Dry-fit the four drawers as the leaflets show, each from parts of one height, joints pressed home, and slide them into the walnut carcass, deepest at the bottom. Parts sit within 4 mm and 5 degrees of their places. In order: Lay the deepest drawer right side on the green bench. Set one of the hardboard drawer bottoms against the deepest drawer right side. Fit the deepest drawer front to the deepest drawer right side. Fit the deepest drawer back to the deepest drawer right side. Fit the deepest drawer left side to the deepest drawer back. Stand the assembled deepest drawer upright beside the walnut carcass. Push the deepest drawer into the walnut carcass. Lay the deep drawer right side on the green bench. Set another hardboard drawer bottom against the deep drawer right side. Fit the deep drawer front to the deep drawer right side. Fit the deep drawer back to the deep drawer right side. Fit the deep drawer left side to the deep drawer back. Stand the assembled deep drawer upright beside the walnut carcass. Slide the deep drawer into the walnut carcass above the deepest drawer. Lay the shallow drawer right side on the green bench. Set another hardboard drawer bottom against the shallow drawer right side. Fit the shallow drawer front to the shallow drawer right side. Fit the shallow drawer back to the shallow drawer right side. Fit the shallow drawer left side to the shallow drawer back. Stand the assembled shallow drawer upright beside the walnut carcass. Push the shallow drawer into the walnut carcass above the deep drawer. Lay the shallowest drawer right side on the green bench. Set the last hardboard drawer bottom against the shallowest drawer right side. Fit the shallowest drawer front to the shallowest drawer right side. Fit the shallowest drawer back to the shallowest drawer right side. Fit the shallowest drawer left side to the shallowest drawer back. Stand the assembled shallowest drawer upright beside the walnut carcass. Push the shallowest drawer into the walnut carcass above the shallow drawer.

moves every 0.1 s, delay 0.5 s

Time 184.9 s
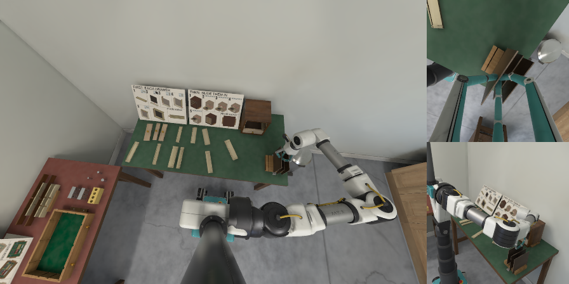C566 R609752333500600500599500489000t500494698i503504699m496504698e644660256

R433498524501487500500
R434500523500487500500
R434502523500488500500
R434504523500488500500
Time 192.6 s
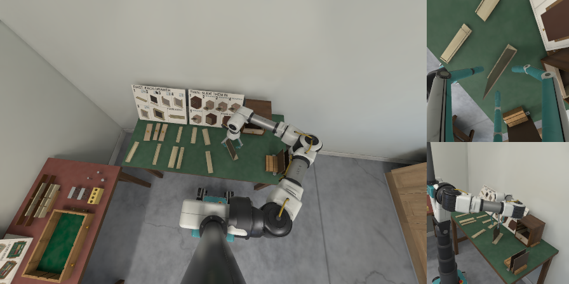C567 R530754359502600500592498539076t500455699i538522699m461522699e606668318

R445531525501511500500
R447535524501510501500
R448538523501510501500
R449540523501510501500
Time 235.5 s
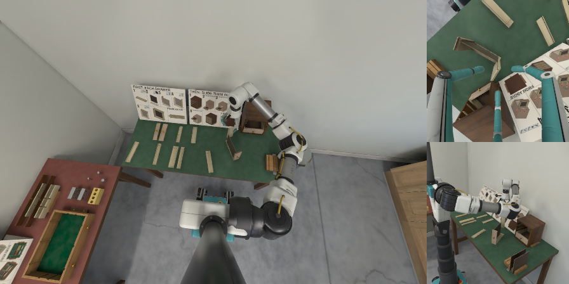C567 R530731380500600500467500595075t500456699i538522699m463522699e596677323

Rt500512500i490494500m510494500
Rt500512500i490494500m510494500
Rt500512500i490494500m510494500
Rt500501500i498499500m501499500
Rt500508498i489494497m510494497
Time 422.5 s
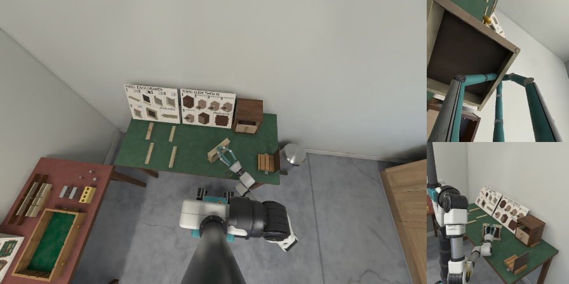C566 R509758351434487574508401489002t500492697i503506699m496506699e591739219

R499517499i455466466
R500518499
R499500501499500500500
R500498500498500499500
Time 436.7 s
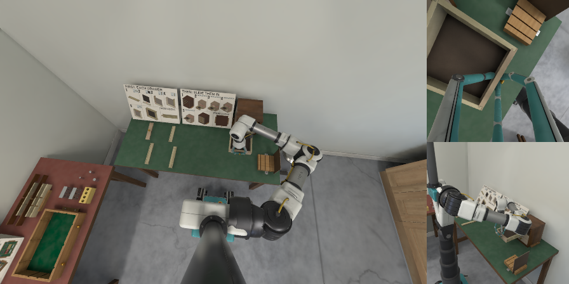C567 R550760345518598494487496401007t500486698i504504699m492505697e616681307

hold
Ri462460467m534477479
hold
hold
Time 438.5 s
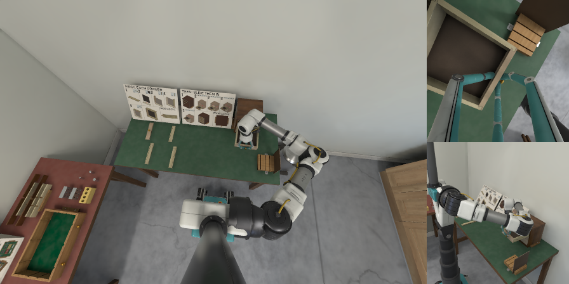C567 R557759353517598494482497402007t500486698i505504699m492504697e616679307

R501498501501497499500m532476480
R502498502500497499500
R502498503500497500500
R502498504
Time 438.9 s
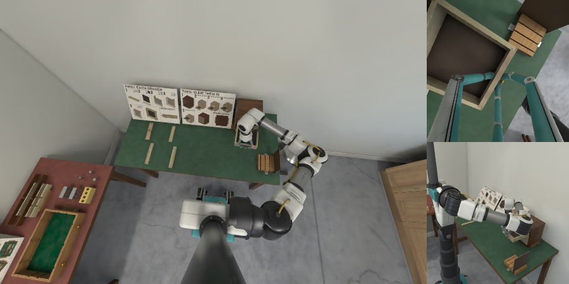C567 R556759354517598494482497402007t500486698i505504699m492504697e615679307

R502498505501498500500
R502498505
R502498505
R502498505
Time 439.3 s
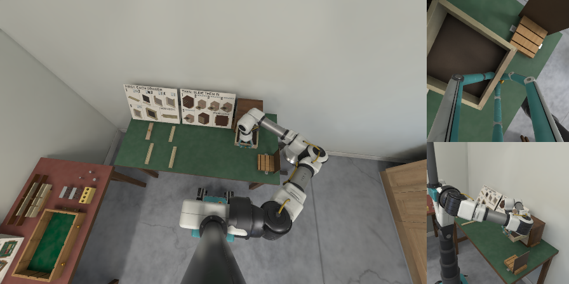C567 R557759355518598494485497401007t500486698i504504699m491504697e615679308

R503498505
R503498506
R502498506
R501498505
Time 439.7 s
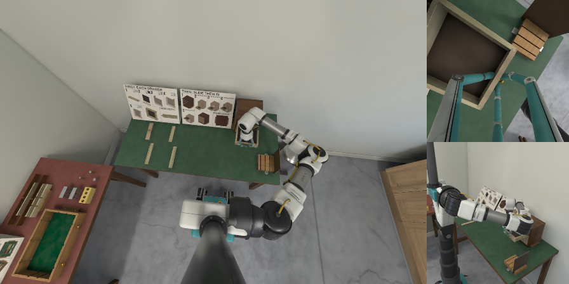C567 R558759357518598495487497401007t500486698i504504699m491504697e615679308

hold
Rt501539482i463461468m531476480
hold
hold
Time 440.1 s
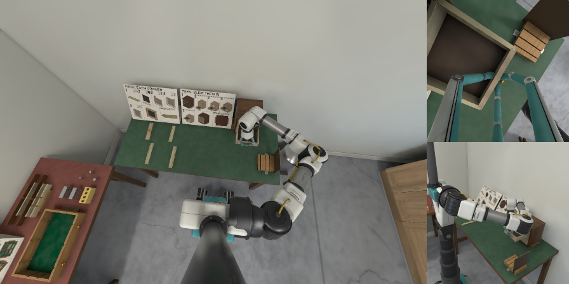C567 R559759359518598495487497401007t500485698i504503699m492504697e615678308

hold
hold
hold
R499498498
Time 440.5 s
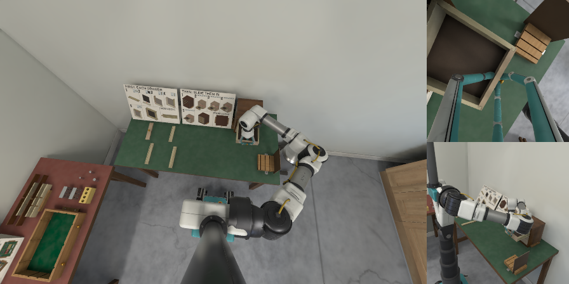C567 R560759360518598495487497401007t500485698i504503699m492504697e615678308

Rt501539482m530475481
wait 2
R501498508
R502499518
R503499527501499500500
R503499529
R503498528
R502498524
R501498516t501540482i462462469m529474481
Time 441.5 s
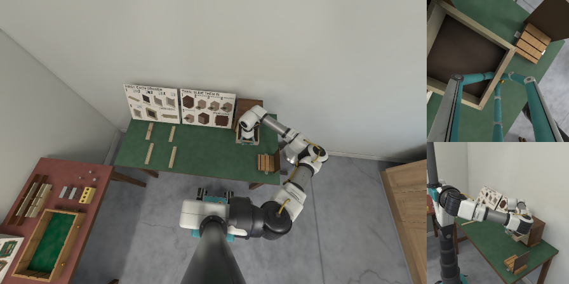C567 R560759362518598495487497401007t500485698i504503699m492504697e614678309

R500498508
hold
hold
R499498499
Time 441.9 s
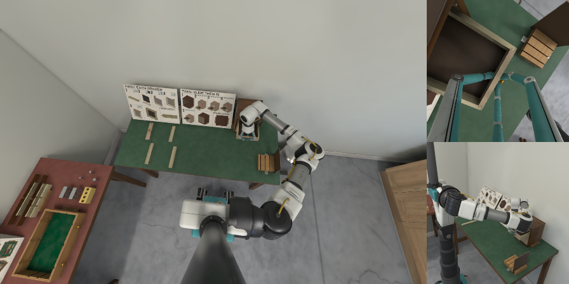C567 R561759371518598495488497401007t500485698i504503699m491503697e611678312

hold
R499498499500500500500t501521492i478482487m515486492
Rt500501500i500500501m500500501
Rt500499500i501500500m499500500
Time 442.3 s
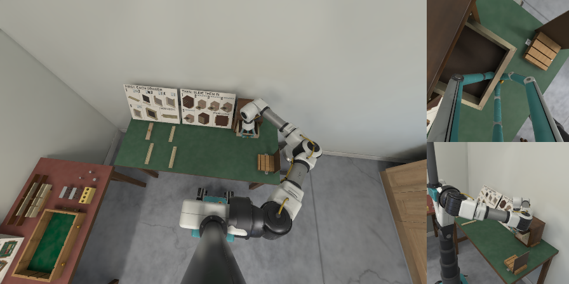C567 R562759374518598495488497401007t500485698i504503699m491503697e610678313

Rt500499500i501500500m499501500
Rt500498499i501500499m498501499
Rt500498500i502501500m497501500
Rt500494501i509504500m494504501
Rt500496501i515507500m492506502
Rt500499501i515507500m491507502
Ri508503500m492507502
Rt500502500i500499500
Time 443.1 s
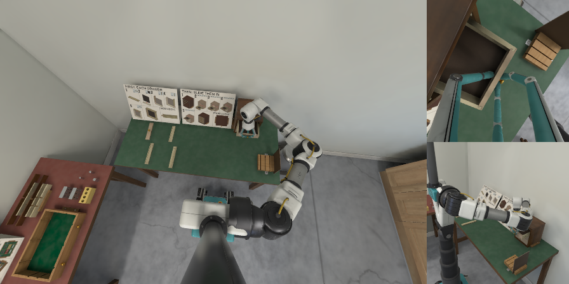C567 R562759374518598495488497401012t500482698i506505699m489505697e610678313

Rt500501500i497498500m494506502
R499494499i497499500m501500500
R499484499m503498499
R497475497502497499500i499500500m504497499
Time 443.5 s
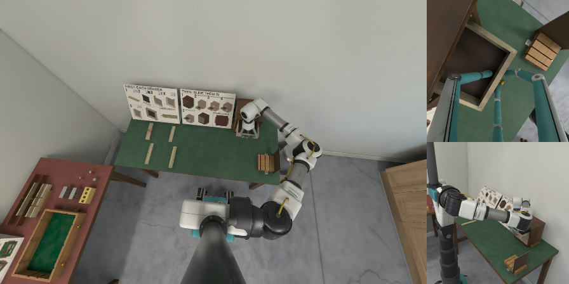C567 R562759375518598495488497401031t500478699i522512700m483508699e610678313

R494473494504490498500
R491479489509480496500
R488488485513470494500
R486496481516463493500
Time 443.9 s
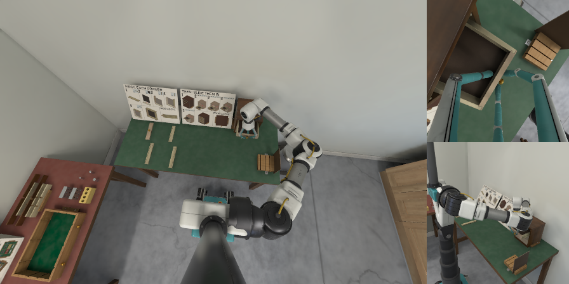C567 R562757374518598495488497401031t500479699i518511699m480512700e610677313

R485499479517460492500
R486503482516461493500e522494478
R486509487515465493500
R487515492513469494500
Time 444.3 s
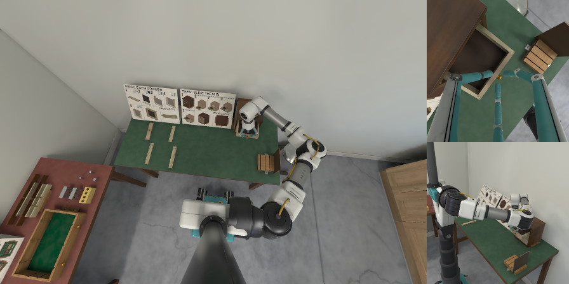C567 R560750373521597508508506400029t500479699i518511699m482510699e614673311

R488520495512471495500
R490520500511474496500
R492518505510476496500
R495514515508482497500
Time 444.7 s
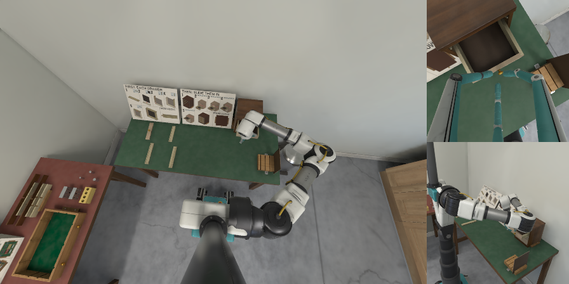C567 R556751369520591536551522417029t500479699i518511699m482510699e620671305

R498508527505489498500
R502503537e496497506
R503500542t500497501i501499500
R503499542
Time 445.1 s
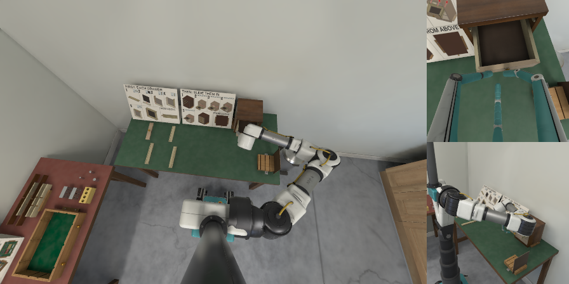C566 R552757370511585552575527440029t500479699i518511699m482510699e624674300

R503498539
R503498533
R502498526
R502498517
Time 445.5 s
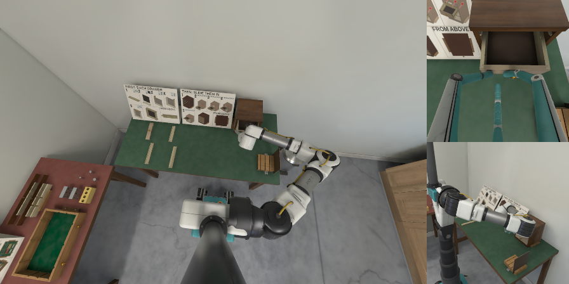C566 R551760381507582557581528449028t500481699i517511699m482510699e622674302

R500499508
hold
R500499501
hold
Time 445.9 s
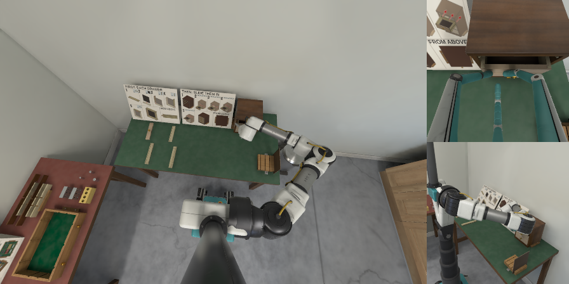C567 R553759393507582557581528449029t500479700i518510699m482510699e619674305

Rt500497501
R500499499
R498497490t500496501
R497495480500500500500
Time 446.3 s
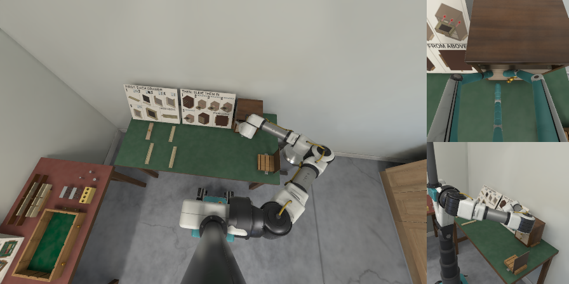C566 R553759395506582557581529449028t500481699i517511699m482510699e619674306

R495495474t500499500
R495495474t500502499
R497496482
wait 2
R499499498
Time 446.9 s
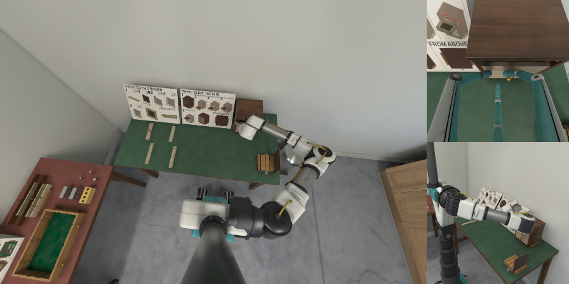C567 R552758390506582557581529449030t500477700i518510699m482510699e621674304

hold
hold
R486502494497499499500t500494500i506503500m495503500e493500508
R472506489495497498500t500489500i510506500m491505500e485501517
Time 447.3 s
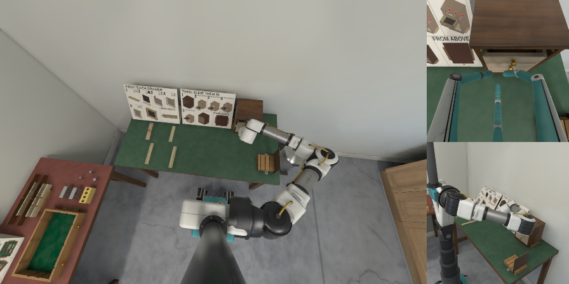C567 R552758386506582557581529449029t500479699i518510699m482510699e622674303

R455510484492495497500i508505500m492505500e475504526
R446513481491493497500e468508529
R441513479490492497500e462510531
R440515477490492497500e460511530
R440515477489492497500
R440515477489492497500
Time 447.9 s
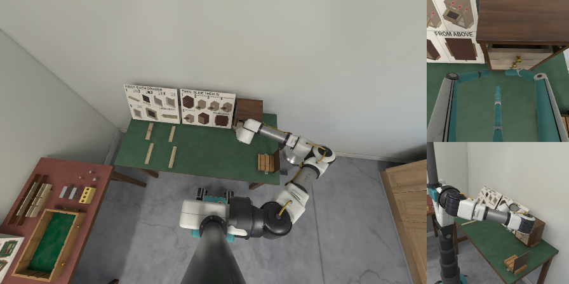C567 R545760383506585553583525450048t500469699i526515699m474515699e617674308

R440514477489492498500
R440514477490492498500
R440514478490491498500
R440515477490491498500
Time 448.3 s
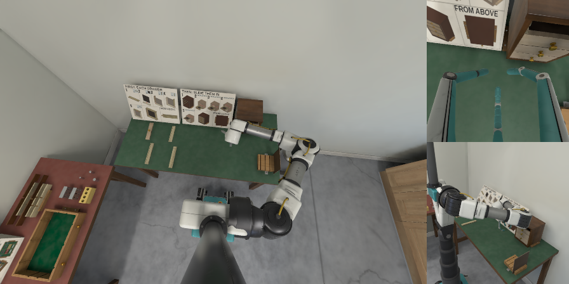C567 R525765375505590543588516456050t500468699i527516699m473516699e604677318

R439516477490491499500
R440515477490492499500
R440515477490491500500
R440515477490491500500
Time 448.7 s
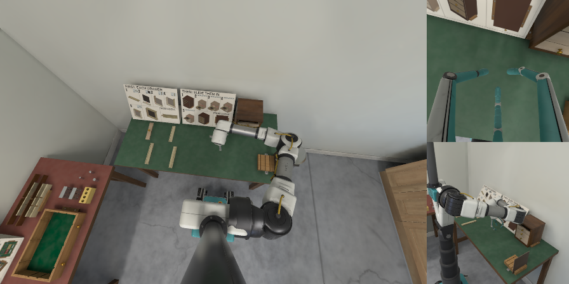C567 R506771367504595532592509463051t500468699i527516699m473516699e587682326

R440515478490491500500
R440516478490491500500
R440516478490491501500
R442515478490492501500
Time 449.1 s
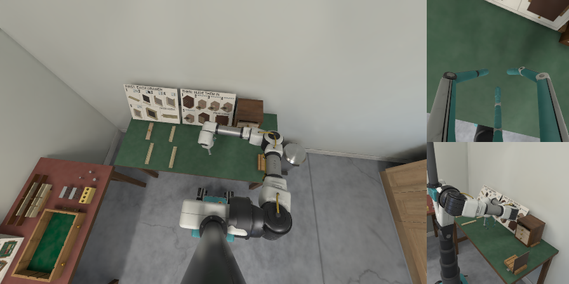C567 R486777359503598520596503472051t500468699i527516699m473516699e570687330

R450512481492493501500
R461509485494494501500
R476506491
hold
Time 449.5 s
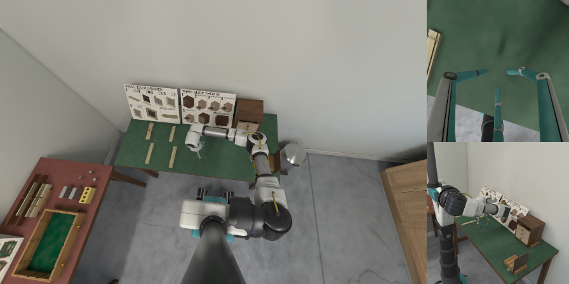C567 R466783351502600508598500482051t500468699i527516699m473516699e551693330

hold
hold
hold
hold
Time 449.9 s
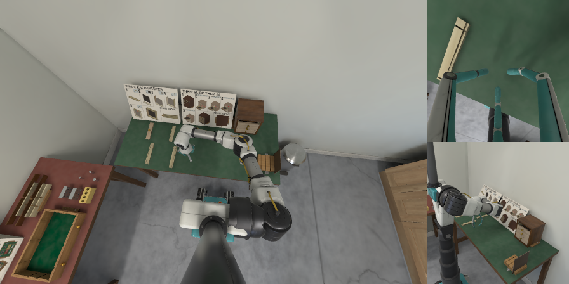C567 R452786345501600500599499489051t500468699i527516699m473516699e538696328

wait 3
R500499499 B500503500
B500511500
B500522500
B500534500
